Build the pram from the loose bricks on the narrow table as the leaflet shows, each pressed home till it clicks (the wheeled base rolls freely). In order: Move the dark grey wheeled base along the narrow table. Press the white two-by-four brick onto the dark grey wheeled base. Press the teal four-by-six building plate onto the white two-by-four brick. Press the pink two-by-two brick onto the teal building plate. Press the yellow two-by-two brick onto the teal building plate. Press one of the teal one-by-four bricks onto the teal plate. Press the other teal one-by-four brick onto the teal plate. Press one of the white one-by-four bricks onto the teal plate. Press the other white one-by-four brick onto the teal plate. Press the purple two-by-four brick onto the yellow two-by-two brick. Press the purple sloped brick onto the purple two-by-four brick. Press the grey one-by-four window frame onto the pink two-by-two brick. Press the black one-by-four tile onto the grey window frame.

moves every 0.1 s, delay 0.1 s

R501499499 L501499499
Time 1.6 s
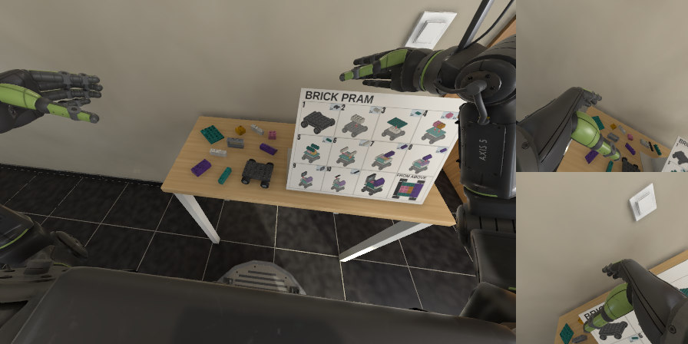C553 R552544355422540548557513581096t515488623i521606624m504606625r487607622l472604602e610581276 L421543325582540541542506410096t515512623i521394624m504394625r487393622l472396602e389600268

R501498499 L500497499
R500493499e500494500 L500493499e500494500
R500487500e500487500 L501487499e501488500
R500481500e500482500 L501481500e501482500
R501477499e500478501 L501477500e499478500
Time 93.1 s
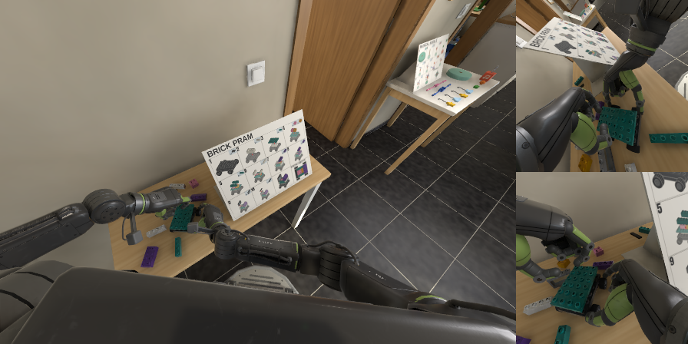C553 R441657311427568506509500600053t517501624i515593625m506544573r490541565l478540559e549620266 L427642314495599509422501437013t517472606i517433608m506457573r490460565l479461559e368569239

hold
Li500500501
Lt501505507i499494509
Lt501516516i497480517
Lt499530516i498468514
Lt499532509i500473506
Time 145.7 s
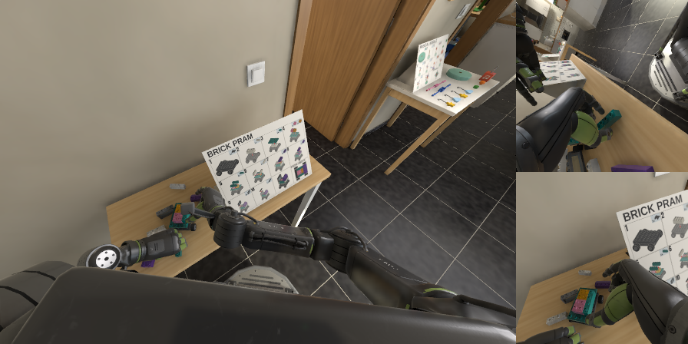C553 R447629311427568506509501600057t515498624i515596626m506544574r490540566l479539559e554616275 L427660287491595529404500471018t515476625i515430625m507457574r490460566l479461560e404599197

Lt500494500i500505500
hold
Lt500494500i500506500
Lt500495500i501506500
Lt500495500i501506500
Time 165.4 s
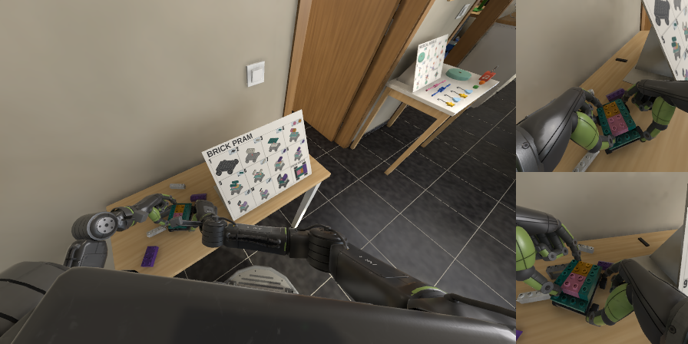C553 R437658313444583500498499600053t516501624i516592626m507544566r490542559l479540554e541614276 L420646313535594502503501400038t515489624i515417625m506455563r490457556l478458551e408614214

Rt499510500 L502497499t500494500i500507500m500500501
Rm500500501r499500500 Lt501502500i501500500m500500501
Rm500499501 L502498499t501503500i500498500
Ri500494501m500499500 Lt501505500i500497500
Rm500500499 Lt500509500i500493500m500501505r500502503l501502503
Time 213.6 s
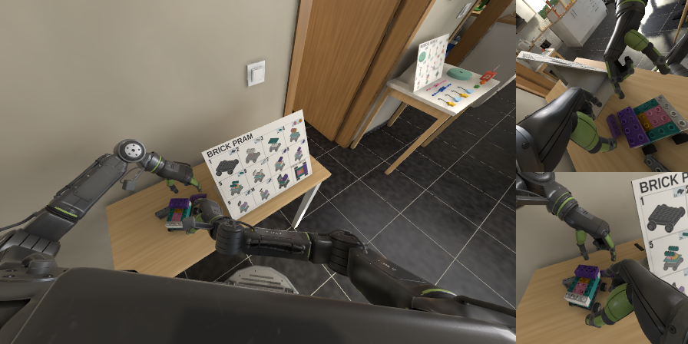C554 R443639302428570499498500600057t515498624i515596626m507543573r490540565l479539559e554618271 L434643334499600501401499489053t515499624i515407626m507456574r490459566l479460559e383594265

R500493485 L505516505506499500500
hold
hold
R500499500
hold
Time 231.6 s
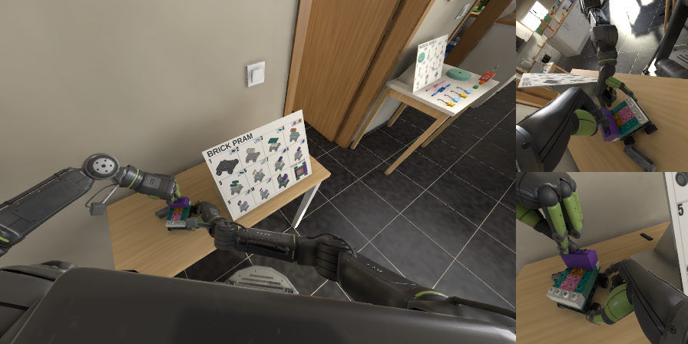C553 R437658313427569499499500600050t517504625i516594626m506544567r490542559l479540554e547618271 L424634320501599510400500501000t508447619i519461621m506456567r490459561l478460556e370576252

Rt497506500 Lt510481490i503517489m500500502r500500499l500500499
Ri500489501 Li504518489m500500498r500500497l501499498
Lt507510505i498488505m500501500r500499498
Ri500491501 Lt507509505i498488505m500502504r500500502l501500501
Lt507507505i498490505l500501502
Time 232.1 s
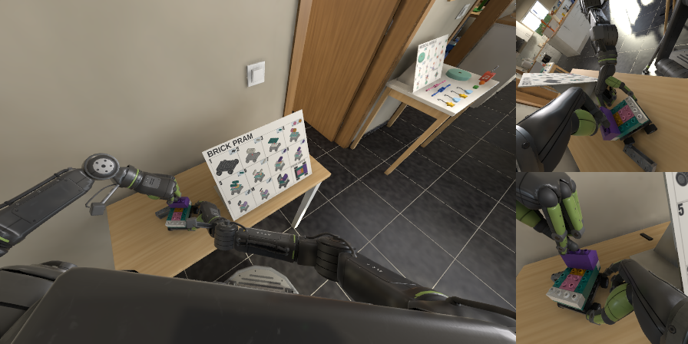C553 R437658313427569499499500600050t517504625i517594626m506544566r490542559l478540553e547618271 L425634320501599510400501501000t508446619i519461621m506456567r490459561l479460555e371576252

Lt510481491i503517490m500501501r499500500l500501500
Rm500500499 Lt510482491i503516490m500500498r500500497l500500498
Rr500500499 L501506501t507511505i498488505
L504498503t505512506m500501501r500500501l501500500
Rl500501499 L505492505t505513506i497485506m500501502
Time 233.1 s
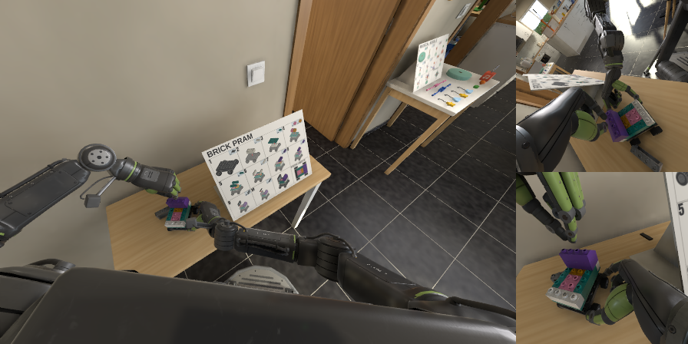C553 R437658312427569499499500600051t517503624i517593626m506545565r490542558l478541552e547618270 L426626321500600508400500499005t513467624i516438626m506456571r490459564l479460557e370573253

L496490499497488500500m500500502r500501501l500500502
L495493500497485500500m500500501r500501501
L495496500497483500500r500501501
L495497499497482499500t500501500i500498500m500501501
L494498499497482499500t500503500i500496500
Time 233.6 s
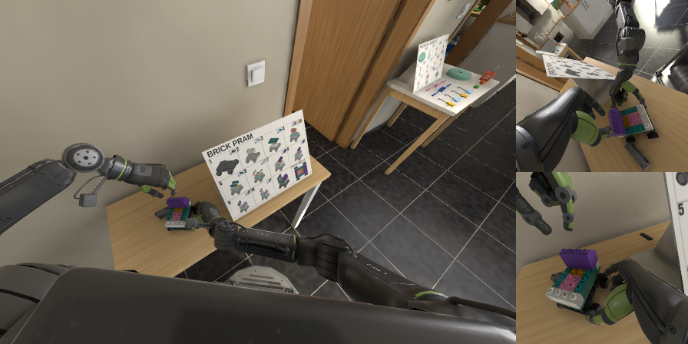C553 R437658312427569499499500600051t517503624i517593626m506545565r490542558l478541552e547618270 L423623320499600502404500470013t515473624i515434625m506456574r490460566l478460559e369571247

L494500500497483499500
L495500500497483499500
L495500500497483498500
L495501499497483498500e503508486
L494502499497483498500e503506487
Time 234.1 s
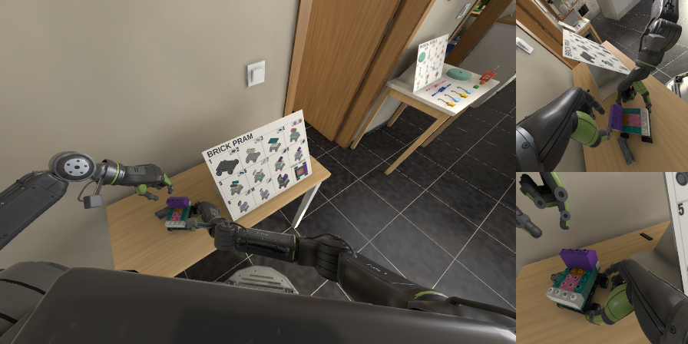C553 R437658312427569499499500600051t517503624i517593626m506545565r490542558l478541552e547618270 L419623320503600496419500441017t515476625i515431625m506457574r490460566l478460559e370576240

L494502500498483498500e503506487
L495502500498482498500
L495503499498482498500
L494504499498483497500
L494505499498483497500
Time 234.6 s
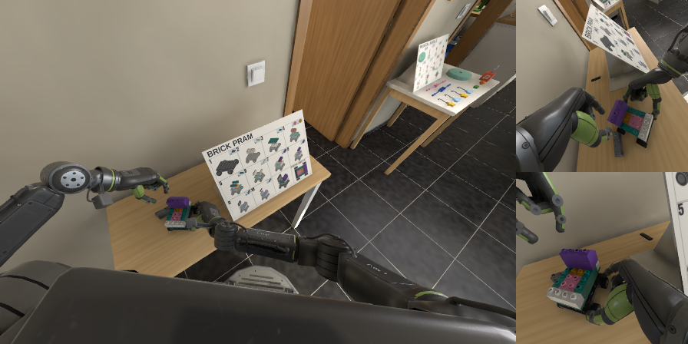C553 R437658312427569499499500600051t517503624i517593626m506545565r490542558l478541552e547618271 L416625320509599494443500418017t515476625i515431625m506457574r490460566l478460559e373581233

L494505499498483497500
L494505500498483497500
L494505500499483497500
L494506499499483497500
L494507498499483497500
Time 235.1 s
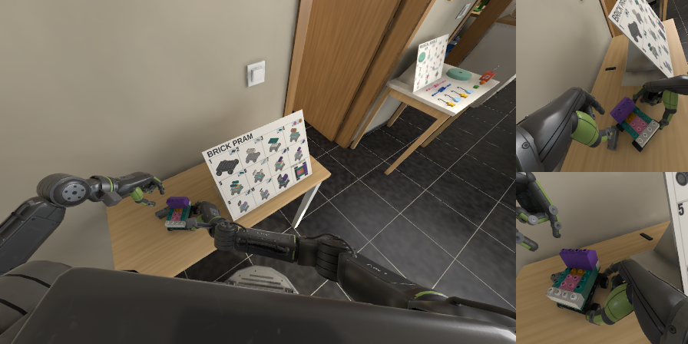C553 R437658312427569499499500600051t517503624i517593626m506545565r490542558l478541552e547618271 L412629319517598495472500404017t515476625i515431625m506457574r490460566l478460559e377586226

L494508499499482497500
L495508499500482497500
L495508499500483497500
L494509499500483497500
L494510499500483497500
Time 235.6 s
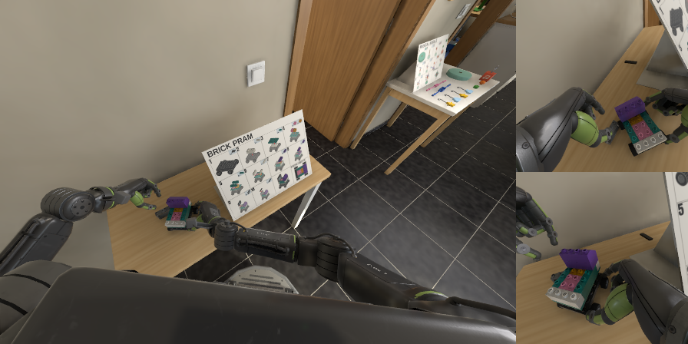C553 R437658312427569499499500600051t517503624i517593626m506545565r490542558l478541552e547618271 L409634319524597501505500400017t515476625i515431625m506457574r490460566l478460559e383594220

L494511499501483497500
L495511499501483497500e517515490
L495511499501483496500
L494511499501483497500
L494511499501482497500
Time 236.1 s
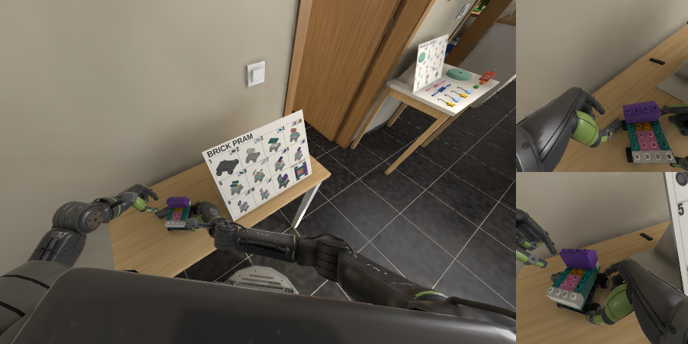C553 R437658312427569499499500600051t517503624i517593626m506545565r490542558l478541552e547618271 L405640319529595511537500407017t515476625i515431625m506457574r490460566l478460559e393603215

L495509499501485497500
L496506499501488498500
L498503499501493500500
L500500500
hold
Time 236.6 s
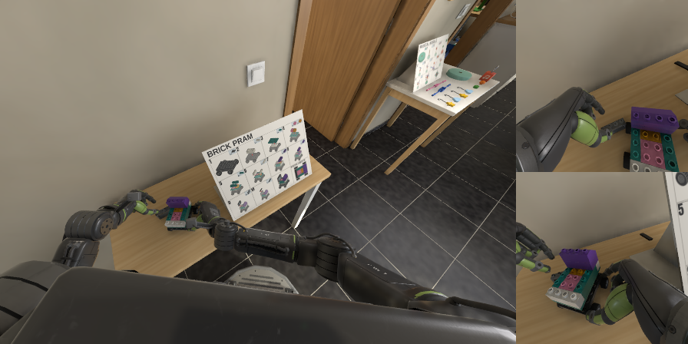C553 R437658312427569499499500600051t517503624i517593626m506545565r490542558l478541552e547618271 L403644318529594518553500415017t515476625i515431625m506457574r490460566l478460559e401608213

L501499501500500500500
hold
L502508500500499500500
L505520500500498500500
L506524501
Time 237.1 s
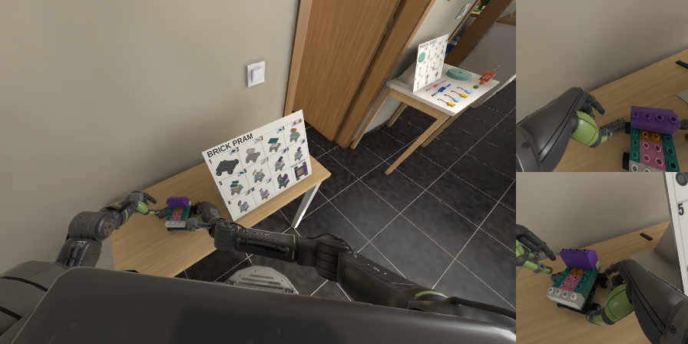C553 R437658312427569499499500600051t517503624i517593626m506545565r490542558l478541552e547618271 L404648318529594518554500416017t515476625i515431625m506457574r490460566l478460559e404610213

L506520502
L504514502
L503508502
L502504501
hold
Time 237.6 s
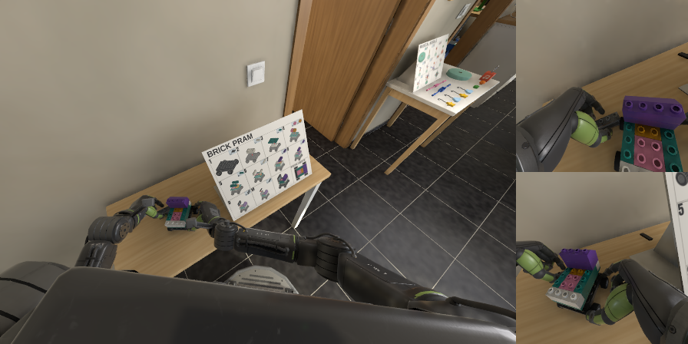C553 R437658312427569499499500600051t517503624i517593626m506545565r490542558l478541552e547618271 L406655319529594518554500416017t515476625i515431625m506457574r490460566l478460559e407613213

hold
Rt495507500 Lt500496500i500502500
Lt500494500i500505500
Lt500494500
Lt500495500i500505500
Lt500496500i500505500
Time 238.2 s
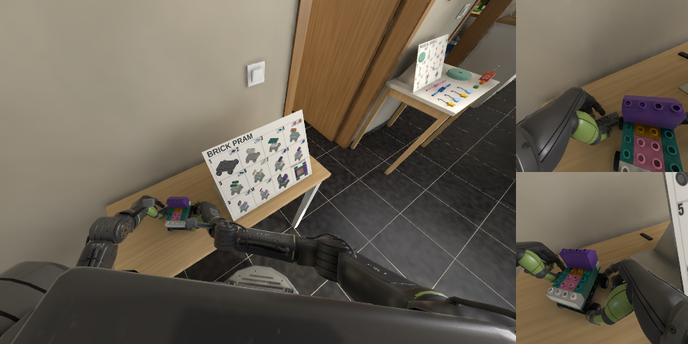C553 R437658312427569499499500600051t517503624i517593626m506545565r490542558l478541552e547618271 L406655319529594519554500416009t515470625i516435625m506457574r490460566l478460559e407613213

Lt500495500i500505500
Lt500495500i500505500
Lt500499499i500502499
Lt500493497i501508497m500500499r500500499l501500499
Lt501487495i502514495m500500497r500500497l501500497
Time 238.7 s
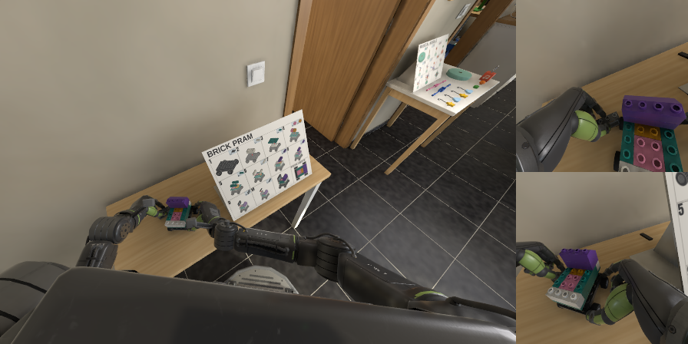C553 R437658312427569499499500600051t517503624i517593626m506545565r490542558l478541552e547618271 L406655319529594519555500416004t515467625i515439626m506457574r490460566l478460559e407613213

Lt502482494i503516494
Lm500500497r500500497
Lm500500497r500500497l500500498
Lt501484494m500500497l500500498
Li502516494m500500497r500500497l500499498
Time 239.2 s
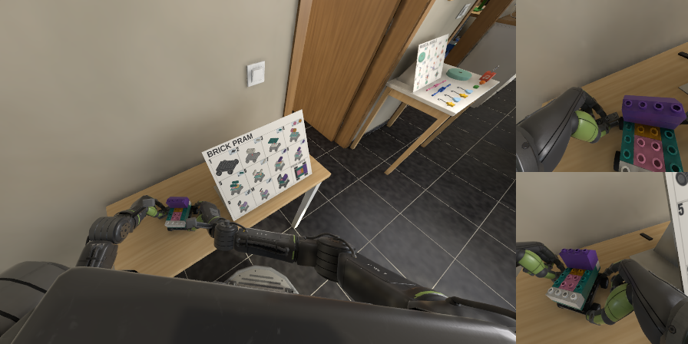C553 R437658312427569499499500600051t517503624i517593626m506545565r490542558l478541552e547618271 L406655319529594519555500416002t515465624i516440625m506456570r490460562l479460556e407613213

hold
L501494500t502485495m500500497r500499497l500499498
L500488500
L498482502m500500497r500499498l500499498
L496479505
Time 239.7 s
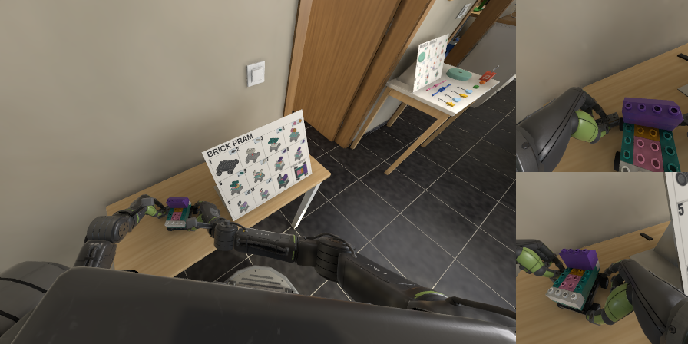C553 R437658312427569499499500600051t517503624i517593626m506545565r490542558l478541552e547618271 L406652319529594519555500416002t515465624i516440625m507456566r490459558l478459553e406612214

L490487514t502484495m500499498r499499499l500499498
L482499523
L483509521
L490514513r500499499
L497511506500500500500
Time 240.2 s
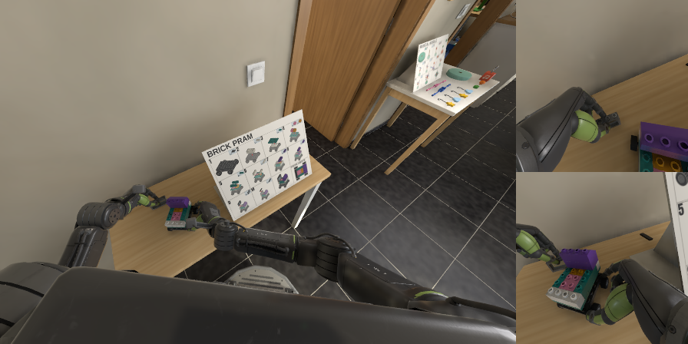C553 R437658312427569499499500600051t517503624i517593626m506545565r490542558l478541552e547618270 L399651327529594518554500416003t515465624i516440625m507455563r490458557l478458551e401612222

hold
hold
hold
L500501499
L500503499
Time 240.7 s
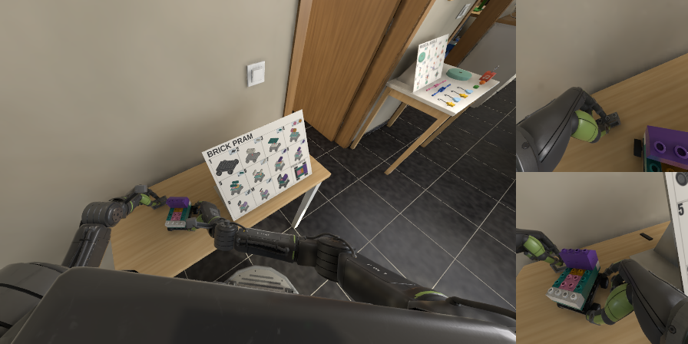C553 R437658312427569499499500600051t517503624i517593626m506545565r490542558l478541552e547618271 L398653329529594518554500416003t515465624i516440625m507455563r490458556l478458551e401612223

L501505500
L501505500
L500505500
L500504500
L501504500500500501500
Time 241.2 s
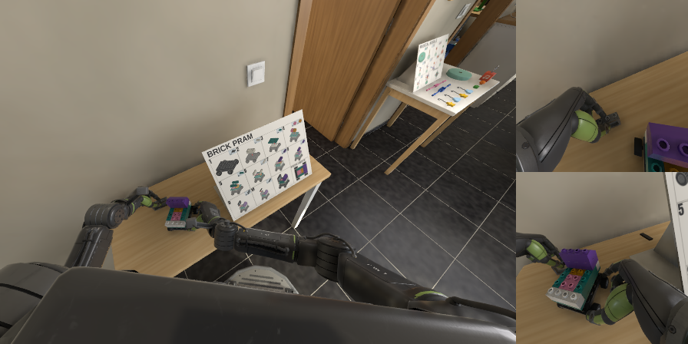C553 R437658312427569499499500600051t517503624i517593626m506545565r490542558l478541552e547618271 L398656328529594518554500416003t515465624i516440625m507455563r490458556l478458551e402613222

R501499500500500500500 L501499500500500500500
hold
hold
hold
hold
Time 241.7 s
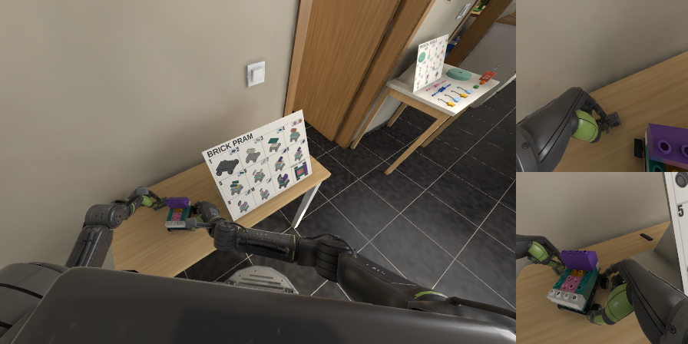C553 R437657312427568500500500600049t515504624i516592626m506545565r490542558l478541552e547618270 L398656328529594518554500416003t515466624i516441625m507455563r490458556l478458551e402613222

hold
R501505500
R501508500
Rt497505500i500494500
Ri499495500
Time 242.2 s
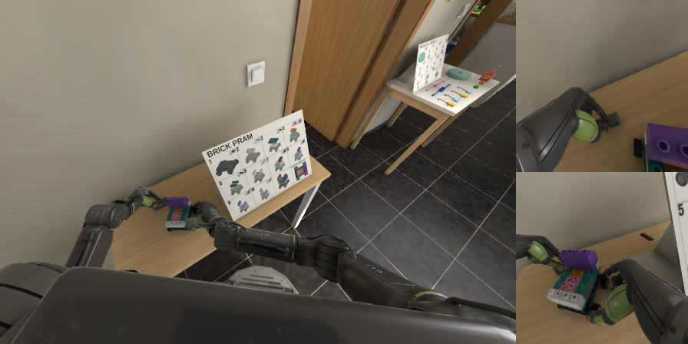C553 R437658313427568499499500600050t516504624i517592626m506545565r490542558l478541552e547618270 L398656329529594519554500416003t515466624i516441625m507455563r490458556l478458551e401613223

Rt496505500m500499501l501499501
Rt497504500i499497500m500499502r500500501
Rt497503500i498498500m500499503r500500502l501499502
Rt498502500m500500503r500499503
Ri499499500m500500503r500499503l500499502
Rt498501500i499499500m500500503l500500502
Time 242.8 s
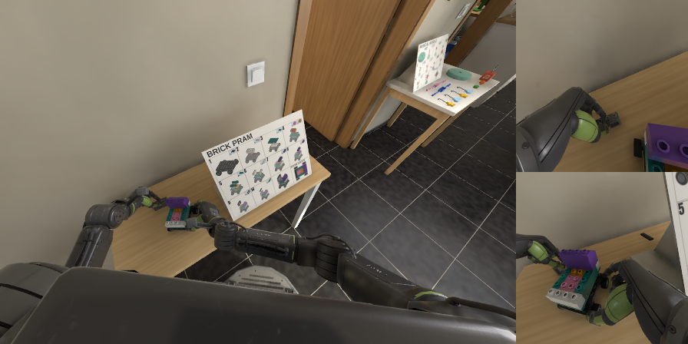C553 R437658313427568499499500600050t516503624i517593625m506544568r490541561l479540554e547618270 L398656329529594519554500416003t515466624i516441625m507455563r490458556l478458551e401613223

Rr500500502l500500502
Rm500500502r500500502l500500502 L500500500
Ri499500500m500500502
hold
Ri498500500r500500501l501500501 Lt501492498i501508498
Rm500500501 Lt499500500i500501500
Lt500502500i500498500
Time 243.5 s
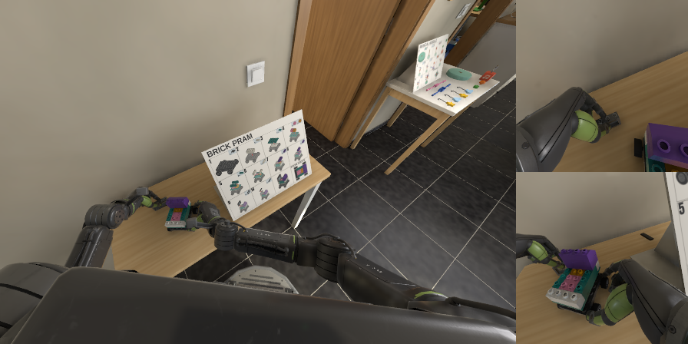C553 R437658313427568499499500600051t517503624i517594625m506544572r490541564l479540558e547618270 L398656329529594519554500416004t515466624i516440625m507455563r490458556l478458551e401613223

Lt500504500i500496500
Lt500506500i500494500m500500502r500501502l500501501
Rr500499501 Lm500501505r500503503l501503503
Lm500501504r500501506l500502504
Lm500501507r500501504l501501506
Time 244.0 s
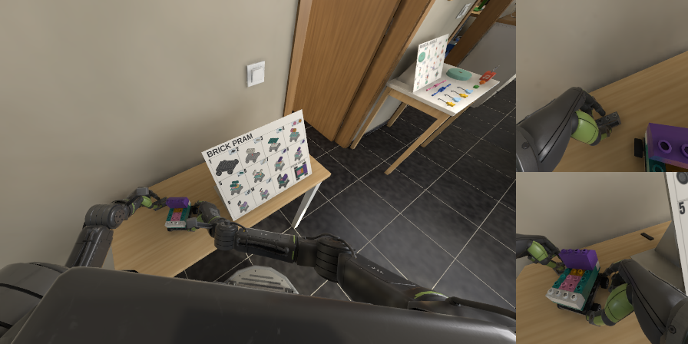C553 R437658313427568499499500600051t517503624i516594625m506544573r490540565l479540558e547618270 L398656328529594518554500416013t515473624i516434625m507456567r490460558l478460553e401613223

L501494501r500500503
L501485500m500500505r500500502l501501504
L500479500r500500502l500500502
L499479499r500500502l500500502
L497482498500500501500t500503500i499497500r500500502l500500501
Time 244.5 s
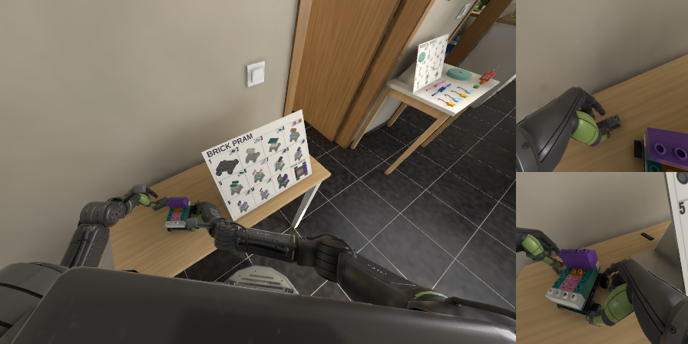C553 R437658313427568499499500600051t517503624i516594625m506544573r490540565l479540558e547618270 L398649329529594519554500416014t515473624i516433625m507457573r490460564l479461559e399611223

L493486496r500500502
L493491495
Lm499500501
hold
hold
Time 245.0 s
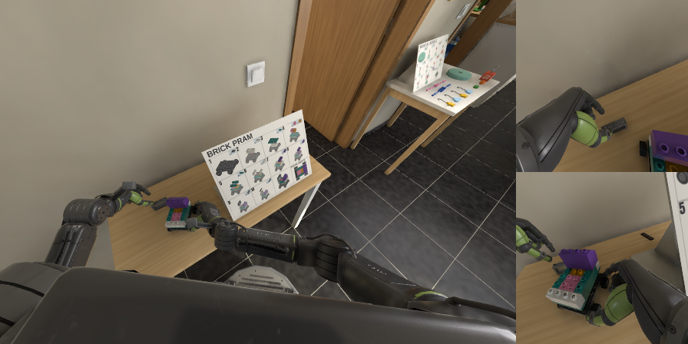C553 R437658313427568499499500600051t517503624i516594625m506544573r490540565l479540558e547618271 L395644327528594519554500416018t515476624i515430625m506457574r490460566l479461560e397609221

L503511502499501500500
L506522503499502499500
L507524503500502499500
L505518503
L503512502
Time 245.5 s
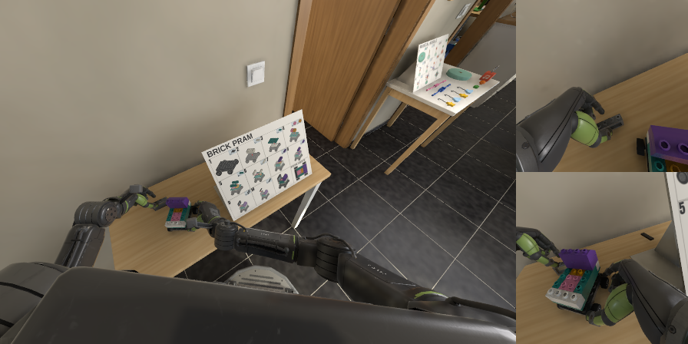C553 R437658313427568499499500600052t517502624i516594625m506544573r490540565l479540558e547618270 L397653328530594517553499415018t515476624i515430625m506457574r490460566l479461560e400611222

L503507501
hold
L501500500
hold
Lt500495500i500505500
hold
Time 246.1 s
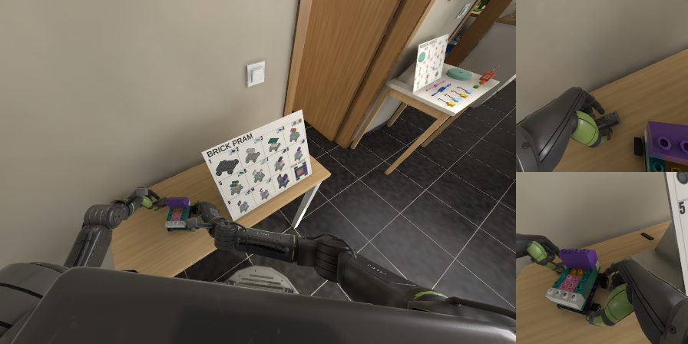C553 R437658313427568499499500600052t517502624i516594625m506544573r490540565l479540558e547618270 L398656328530594518553499415017t515475624i515431626m506457574r490460566l479461560e401612223

Lt500495500i500506500
Lt500495500i500506500
Lt500496500i501506500
Lt500496500i501506500
Lt500496500i501506500
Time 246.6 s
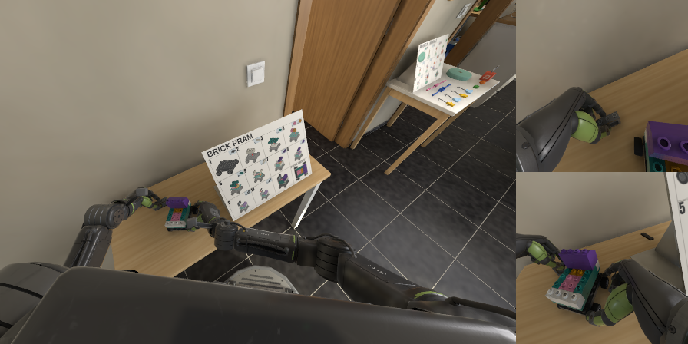C553 R437658313427568499499500600052t517502624i516594625m506544573r490540565l479540558e547618270 L398656328530594518553499415005t515468625i516439626m506457574r490460566l479461560e401612223

Lt500497499i500504499
Lt501490497i501510496m500500498r500500498l500500498
Lt502484494i503516493m501500497r500500497l501500497
Lt502483494r500500497
Lt502482494i503516494m500500497r500500497l501499497
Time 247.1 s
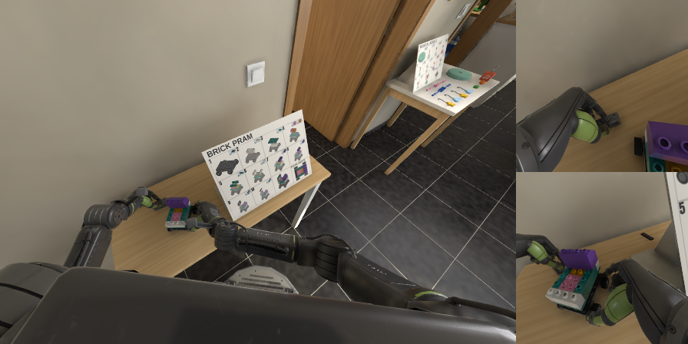C553 R437658313427568499499500600052t517502624i516594625m506544573r490540565l479540558e547618270 L398656328530594518553499415003t515467624i517442625m507457572r490460563l479461557e401612223

Lm500500497r500500497
Li502517494m500500497r500500497l500500498
Lm500500497r500500497l500500498
L500496501
L500489500m500500497r500499498l500499498
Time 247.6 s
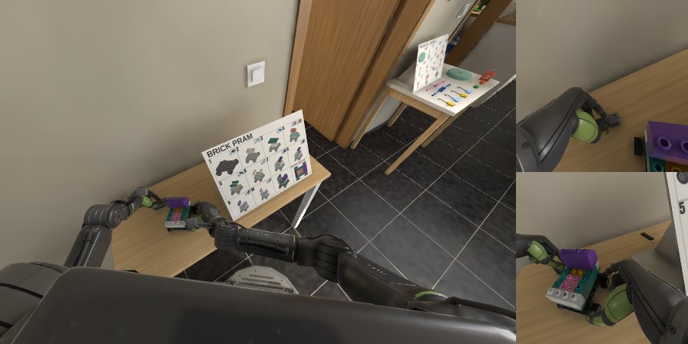C553 R437658313427568499499500600052t517502624i516594625m506544573r490540565l479540558e547618270 L398655328530594518553499415003t515466624i517441626m506456568r490460559l479460554e401612223

L502481497500501500500
L505475492500502500500i502517493m500500497r500499498l500499498
L508473484500506500500
L511474475500511499500
L514474472500515499500m500499498r499498499l500499499
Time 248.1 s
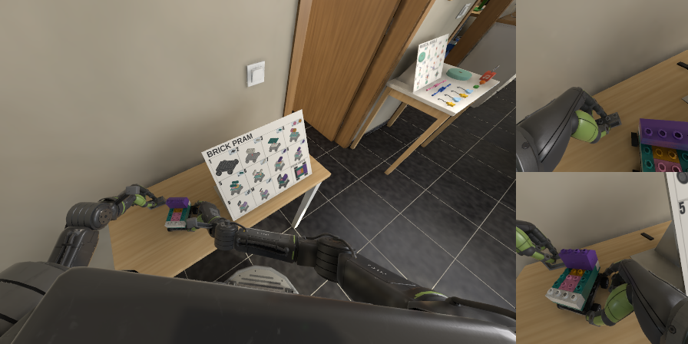C553 R437658313427568499499500600052t517502624i516594625m506544573r490540565l479540558e547618270 L401643321531594515545499411003t515466624i517442626m506456564r490459557l478459551e396606216

L515474475500516500500
L519473479500516500500
L526471481500516500500
R502505500 L534477483499515500500
L539489484499516500500
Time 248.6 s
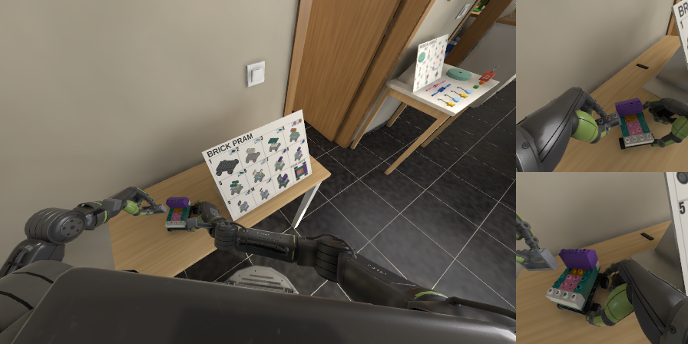C553 R437658313427568499499500600052t517502624i516594625m506544573r490540565l479540558e547618271 L413629310534594506517500401003t515466624i517442625m507455563r490457556l478458551e390595208

L536501486499514500500
L527511491500510500500
L516512496500505500500
hold
hold
